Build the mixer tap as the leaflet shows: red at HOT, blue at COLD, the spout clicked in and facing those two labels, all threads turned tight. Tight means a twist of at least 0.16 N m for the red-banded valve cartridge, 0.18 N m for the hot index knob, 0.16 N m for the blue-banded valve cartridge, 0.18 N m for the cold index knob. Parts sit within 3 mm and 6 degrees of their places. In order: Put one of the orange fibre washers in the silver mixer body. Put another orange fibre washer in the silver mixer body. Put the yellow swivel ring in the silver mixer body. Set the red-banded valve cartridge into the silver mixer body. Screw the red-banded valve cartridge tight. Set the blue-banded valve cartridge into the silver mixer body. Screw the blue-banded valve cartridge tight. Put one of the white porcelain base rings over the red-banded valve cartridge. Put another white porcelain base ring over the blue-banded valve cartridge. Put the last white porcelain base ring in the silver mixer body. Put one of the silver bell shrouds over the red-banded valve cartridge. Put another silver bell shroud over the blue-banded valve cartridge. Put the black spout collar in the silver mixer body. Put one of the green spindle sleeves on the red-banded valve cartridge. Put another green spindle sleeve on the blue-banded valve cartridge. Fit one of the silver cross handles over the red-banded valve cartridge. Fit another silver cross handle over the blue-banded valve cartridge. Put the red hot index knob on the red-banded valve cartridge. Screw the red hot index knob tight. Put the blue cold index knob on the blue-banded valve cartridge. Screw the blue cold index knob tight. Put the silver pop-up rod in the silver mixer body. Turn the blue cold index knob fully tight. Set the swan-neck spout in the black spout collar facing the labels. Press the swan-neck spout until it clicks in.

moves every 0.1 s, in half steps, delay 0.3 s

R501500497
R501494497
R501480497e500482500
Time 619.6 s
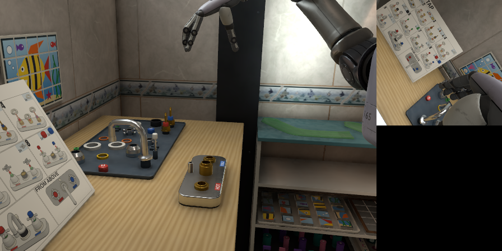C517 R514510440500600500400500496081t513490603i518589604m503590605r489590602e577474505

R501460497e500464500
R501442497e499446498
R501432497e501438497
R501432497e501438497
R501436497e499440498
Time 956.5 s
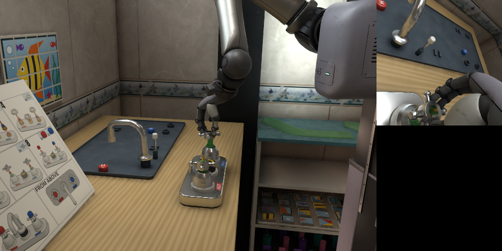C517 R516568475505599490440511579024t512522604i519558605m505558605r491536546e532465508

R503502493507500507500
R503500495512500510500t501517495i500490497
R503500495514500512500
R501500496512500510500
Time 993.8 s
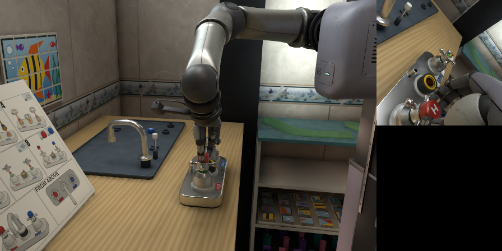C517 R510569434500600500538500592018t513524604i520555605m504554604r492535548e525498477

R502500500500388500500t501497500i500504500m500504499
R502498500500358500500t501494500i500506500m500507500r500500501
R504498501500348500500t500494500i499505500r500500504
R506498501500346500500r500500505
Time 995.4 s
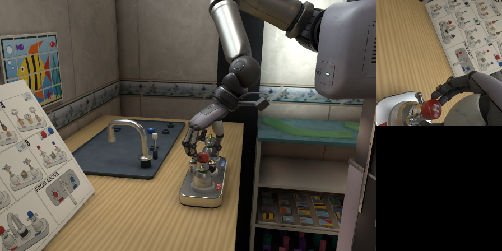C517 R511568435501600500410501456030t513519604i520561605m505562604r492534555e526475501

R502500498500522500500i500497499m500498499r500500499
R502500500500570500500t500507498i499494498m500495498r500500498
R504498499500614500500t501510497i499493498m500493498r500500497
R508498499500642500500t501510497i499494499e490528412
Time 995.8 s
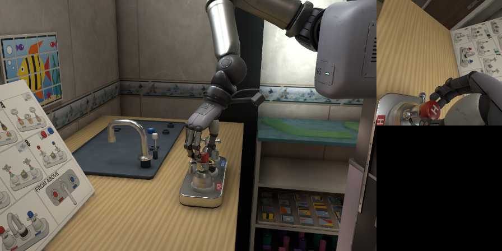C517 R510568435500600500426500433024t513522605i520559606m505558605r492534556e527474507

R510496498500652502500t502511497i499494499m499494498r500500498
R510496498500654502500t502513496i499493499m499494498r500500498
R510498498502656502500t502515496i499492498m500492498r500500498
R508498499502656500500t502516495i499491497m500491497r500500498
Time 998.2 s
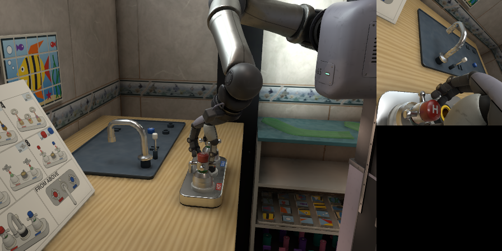C517 R511569434500600499431501572036t513515604i520563605m505564605r492534555e525487481

R505496505500346502500t500503500i499499500m500499500e504466609
R498500500500346500500t500509499i499496500m500496499r500500499
R491502497500370500500t500504500i500498500m500498500r500500501
R491502497500414502500t501510498i500495499m500494499r500500499
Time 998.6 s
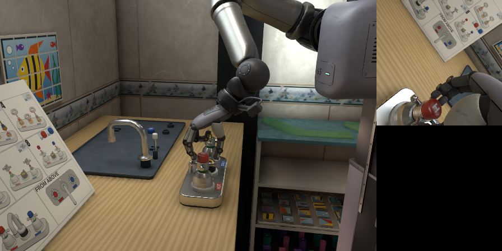C517 R511568435500600500400500495036t513515604i520563605m505564605r492534555e525478493

R495500497t500497500i500501500m500500501r500500501
Ri500501500m500501500
Rt499494501
Rt500497501m500501500
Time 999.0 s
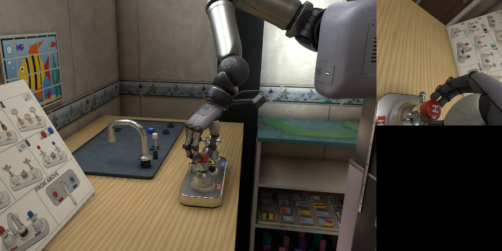C517 R510569435500600500424500435024t513523604i520559605m505559605r492534555e526475506

Rt500503500i500497500m500496500
R502498498500500498500t500506500i500496500
Rm500495500
Rt500504500i500496500m500495500
R502500500500508500500t500499500i500496500
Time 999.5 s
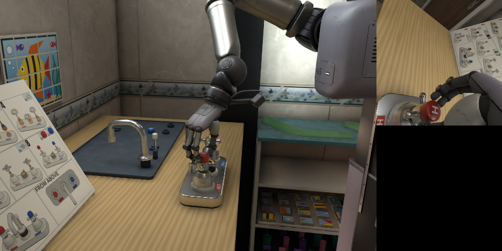C517 R510569435499600500426500433030t513518605i520560605m505560605r492534556e527475507

R502500500500548500500m500500499
R504498501500592500500t501509498i500499500m500497499r500500499e490520455
R509498503500630500500t501516496i499496499m500493498r500500497
R511496502500648502500i499495498
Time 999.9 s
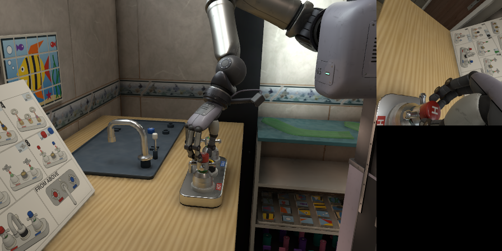C517 R510569435500600500426500433022t512521605i520556605m505555606r492534556e527474507

R510496500502654502500t502513496i499494498m499492497
R510496498502656502500t502514496i499492498m499491496r500500498
R510496498502656500500t502516495i498491497m499490495r500500498
R508496497500656500500r500500498
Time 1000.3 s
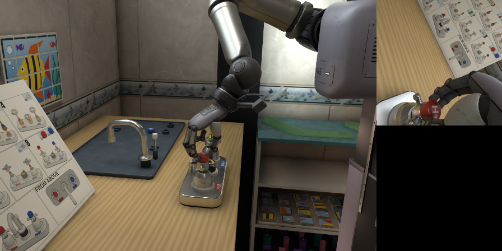C517 R511569435501600499401501485019t512524604i520556605m506555606r492534553e525478498

R506496497500654500500i498490497m500490496r500500498
R504496497500654500500r500500498
R502496500500654500500
R500496500500656500500r500501498
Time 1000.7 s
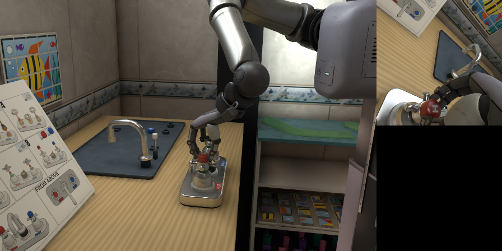C517 R511569435500600500423500564018t513525604i520556605m504555605r492534551e525485483

R500498500500656500500
R498498500500648500500t500513496i499493498m500493497
R498498500500610500500t500505499i500498499m500498499r500499501
R498498500500556500500t500499500i500501500m500501500
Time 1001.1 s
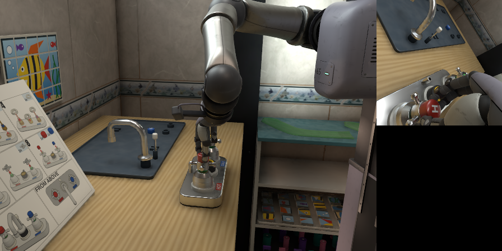C517 R511569434500600500496500600018t513524604i520556605m505554605r492534549e525494476

R500498500500480500500t501498500i500503500m500502500
R502498500500414500500t501497500i500504500m500503500
R502498500500370500500t501497500i500505500m500504500
R502498500500352500500t500494500i500505500m500507500r500500503
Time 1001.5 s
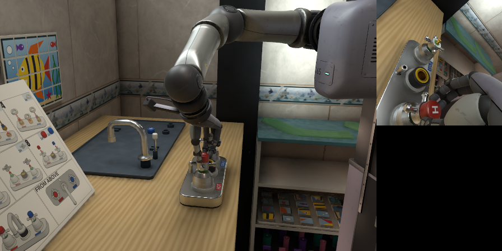C517 R510569434500600500558500581021t512523604i520556605m505556605r492534549e524500477

R504498501500346500500m500505500r500500504
R506498501500344502500r500500504
R506498501500344502500r500500503
R508500499502344502500r500500502
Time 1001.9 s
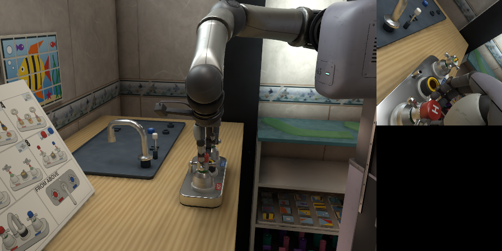C517 R510569434500600499508501600030t513519604i520561605m505561605r492534550e525495476

R512498500502346500500
R515498503502346500500t499502500i500498500m500498500r500500501e499450582
R506498501500346500500t500506499
R494500501500352500500t500502500
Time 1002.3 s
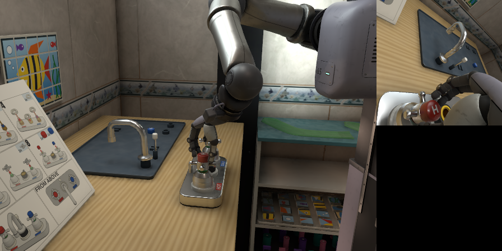C517 R511569434500600499431500572035t513515604i520563605m505563605r492534554e525486482

R490500500500392500500t500505499i499498500m500498499
R494500499500436500500t500499500i500500501m501500500
hold
Rm500500501
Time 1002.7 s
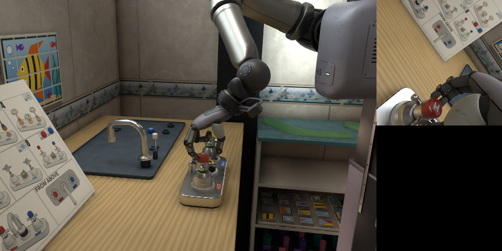C517 R511569435500600500400500497030t513519604i520562605m505562605r492534555e525479495

hold
R500498500
hold
Rt500504501i500493500m500494500
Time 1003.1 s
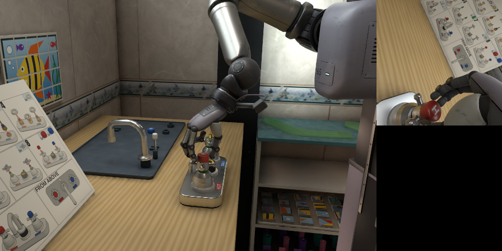C517 R510569435500600500405500469031t513519604i520562606m506561605r492534555e525477500

hold
Rt500504500i500492499m500494499
Rt500505500m500495500
R502500500500524500500t500509498i499494499m500496499
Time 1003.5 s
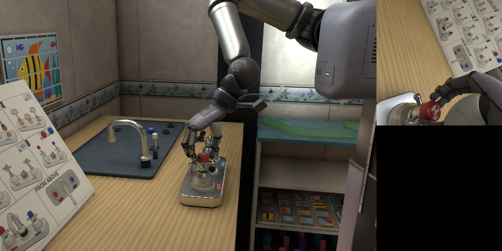C517 R510569435500600500405500469026t513520605i520558606m505558606r492534555e525477501

R506500501500566500500t502526491i498487496m500489495r500500498
R508500501500606500500t505538480i497480491m499482490e495526430
R508498499502632500500t505536482r500500497e497538415
R508500499502630500500t504529487i496484494m499486493e498542421
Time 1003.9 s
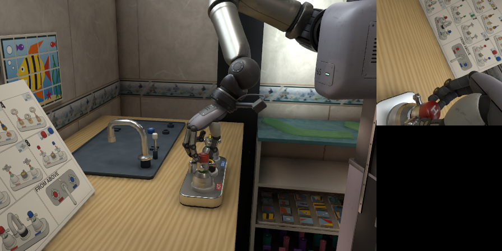C517 R510569435500600499403500474020t512522605i520554606m505554606r492534555e525477500

R504500497502612500500t504524490i495488495m500488494r500500498e500540435
R502502500502592500500t506524490r500500498
R502502500502578500500i496486495r500500498
R502502500500574500500t506523491i497487496m500488495r500500498
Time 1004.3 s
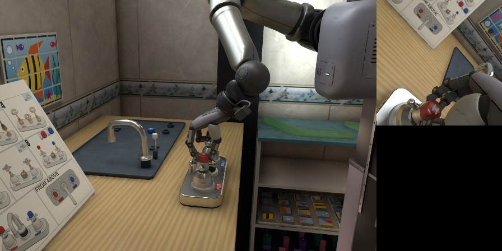C517 R511569435500600500408501540017t511525604i522553605m504554605r492534552e525482489

R502502500500572500500
R502502500500572500500t506525490i497485495r500501498
R502502500500572500500
R502502500500572500500
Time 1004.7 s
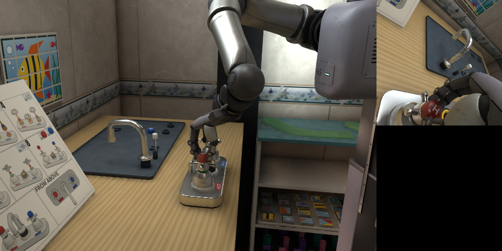C517 R510569435500600500434500575018t511524604i520554605m505554605r492534550e525487482

R502502500500572500500
R500502500500572500500t508524491i498486495r500501499
R500502500500574500500
R502500500500574500500t511523491r500501499
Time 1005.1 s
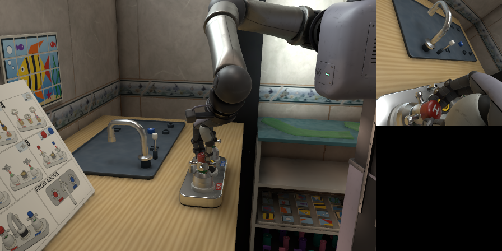C517 R510569435500600500468500595017t509524604i520554605m505554605r492535548e525491478

R502500500500574500500
R500500500500572500500t514522492
R500500500500574500500
R500500500500564500500t508511497i498494498m500494498
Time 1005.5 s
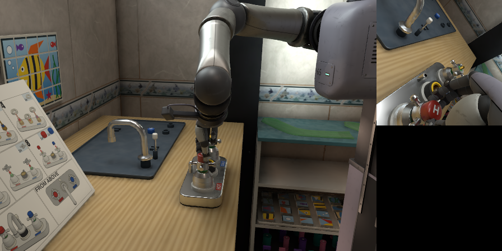C517 R510569435500600500507500600016t506525603i521553605m505554605r492536547e525496476

R502498500500546500500t499501500i500501500m500499500
R504496499500528502500t499499500i500502500m500501500
Rt501498500i500504500m500502499
Rt501497500i500504500m500503499
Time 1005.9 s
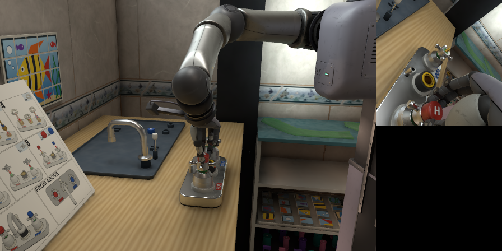C517 R510569435501600500543499590017t506524603i521552605m505555605r492536547e525499476

R500498500498502500500t503492500i500508500m500507500r500499502
Rt504493500i499507500m500505500r500499504
Rt505496500r500499504
Rt504499501m500501500r500499505
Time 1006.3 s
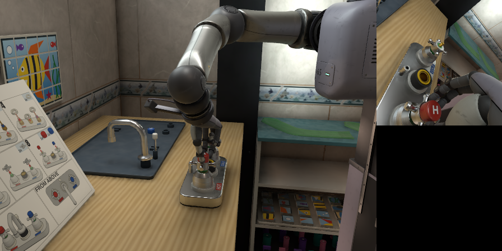C517 R510569435500600501551500586024t506521604i521557605m505558605r492536547e525500477

R502498500r500499504
Rr500499504
Rt501500500r500500502
R502494500t501501500
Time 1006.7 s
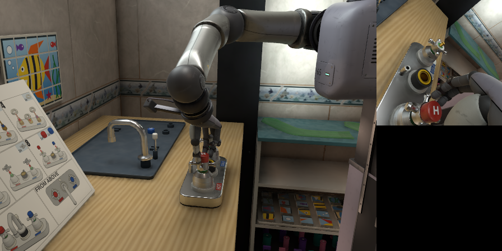C517 R510569435500600500551500586035t511515604i520563605m505563605r492534553e525500477

R502472500i500499500
R499448504i499500500e499466506
R490440532500498500500t501505499i499498500m500498500e499438527
R478448567500494500500t500501500i500499500m500499500e493434550
R466466602500492500500t500499500
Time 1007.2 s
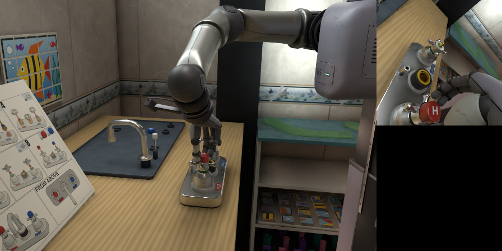C517 R510568435500600500551500586035t512516604i520563605m505563605r492534555e524499477

R457480624500490500500
R455490632500488500500
R454494637502486500500
R454496637502486500500
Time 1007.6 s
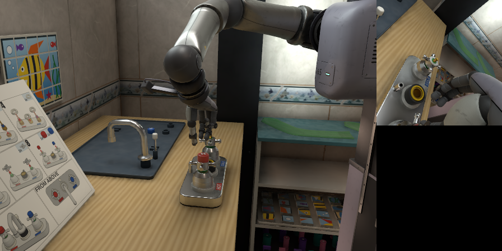C517 R507560442500600500549500587032t513518604i520562605m505562605r492534555e524490484

R453498635502488500500
R453498635500488500500
R453498635500488500500
R453498635500488500500
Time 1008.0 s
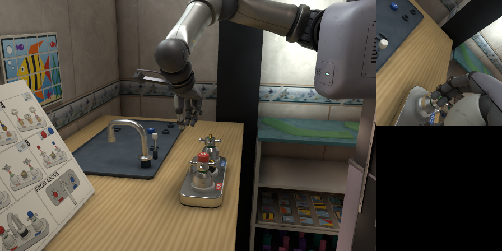C517 R500559464500600500543500590033t512516604i520562605m505562605r492534555e523485501

R454500637502488502500
R455500634502486502500
R455502634502486502500
R453502635500486500500
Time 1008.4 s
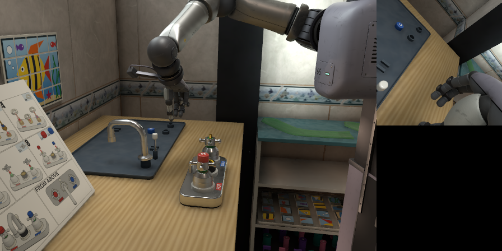C517 R492559485500600499537501593033t512516604i520562605m505562605r492534555e525483516

R453506635500488500500
R453512635500488500500
R453516633502488502500
R455524632502488502500
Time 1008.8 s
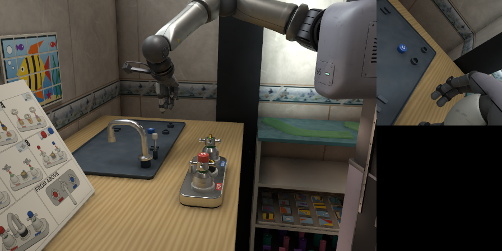C517 R484559506500600500530500595033t512516604i520562605m505562605r492534555e529483528

R457532630502488502500
R458546626500488500500
R460558617500486500500
R468572593500488500500
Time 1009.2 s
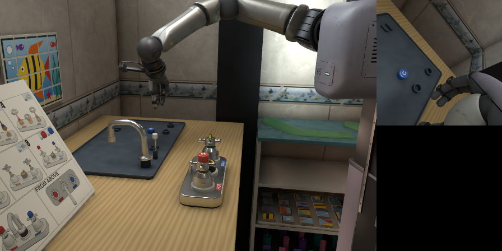C517 R477562528500600500524500597033t512516604i520562605m505562605r492534555e532486536

R477578565502490502500
R488574535502492502500
R495560515
R499538504
